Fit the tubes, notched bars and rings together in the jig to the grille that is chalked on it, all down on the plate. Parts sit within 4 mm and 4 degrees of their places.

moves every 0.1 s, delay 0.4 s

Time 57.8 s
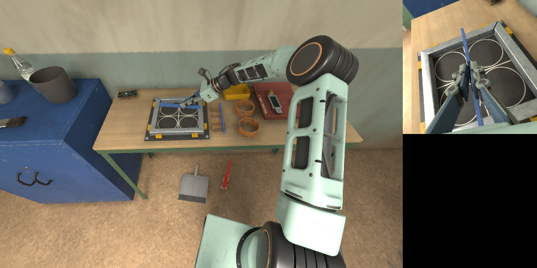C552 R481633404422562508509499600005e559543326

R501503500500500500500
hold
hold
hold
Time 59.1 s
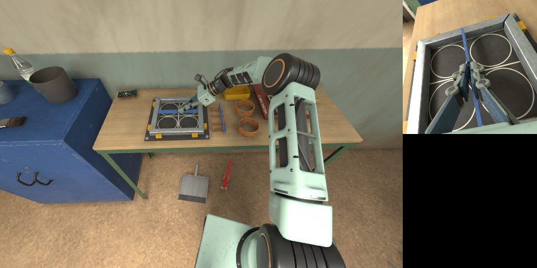C552 R479643405421562498498501600005e551554333

R500504499
R500505500
R500505500
R500505500
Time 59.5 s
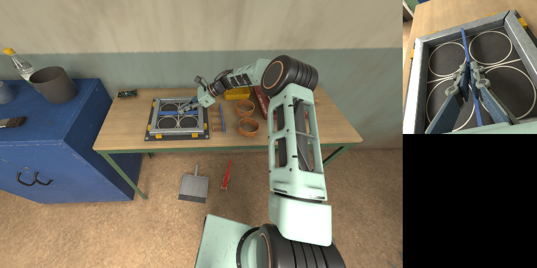C552 R479645405421562498498500600005e551555334

R500504500
hold
hold
R500501500500500500512
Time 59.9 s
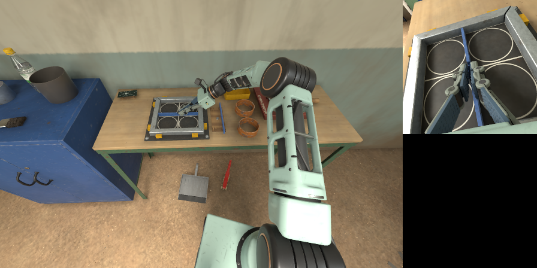C552 R479648404421562498498501600005e551556334

hold
hold
hold
hold
hold
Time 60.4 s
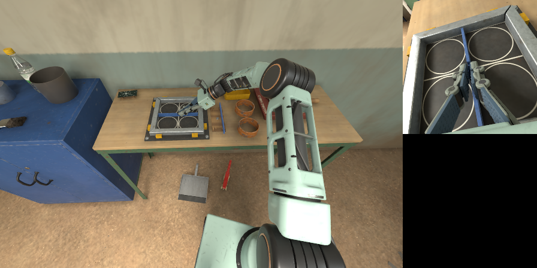C552 R478648405421561498498500600005e551557335

R500495500
R500486500
R503474500500500500519
R507464500
R511457501500500500540
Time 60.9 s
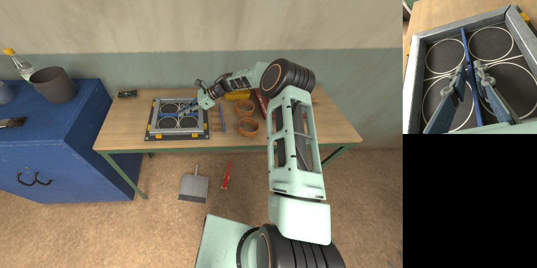C552 R478648404421561498498500600018e551557335

R514453501500499500539
R515454501500499500540
R514457501500500500535e507482489
R511465501499500500531
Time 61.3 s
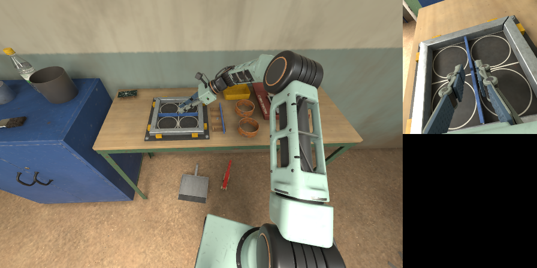C552 R480638404421561499499500600028e551550332

R508476500
R505487500
R502494500
hold
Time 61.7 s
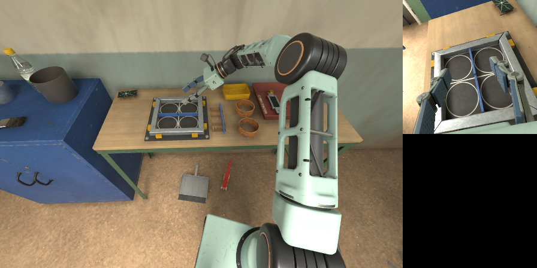C552 R486618405421562499498500600083e553540326

hold
hold
hold
hold
